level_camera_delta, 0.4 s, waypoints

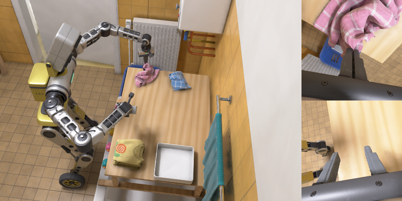R -74 1484 1109, 6 82 57, 99 0 -11, 50. L 27 1565 1615, 1 100 0, -98 1 -20, 2. Base. Camera 2484, 3 78 62, 100 -4 0

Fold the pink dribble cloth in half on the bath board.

R500500500 L496439480500507492499 B500500500
